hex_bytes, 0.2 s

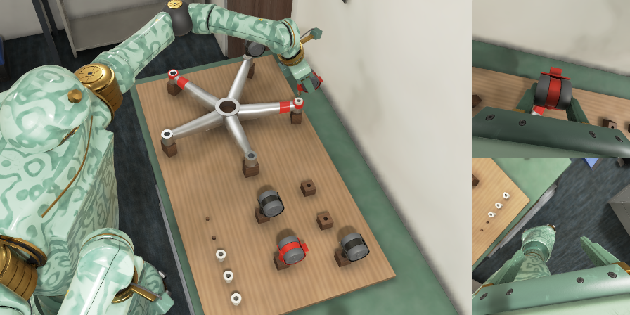R -184 883 325, 0 100 0, -20 0 -98, 110. L 206 1015 1044, 41 90 14, 32 1 -95, 49. Base. Camera 1189, 1 80 61, 100 -1 0

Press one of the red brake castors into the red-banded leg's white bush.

8008008008008008000007E781083A800800800A43800800800
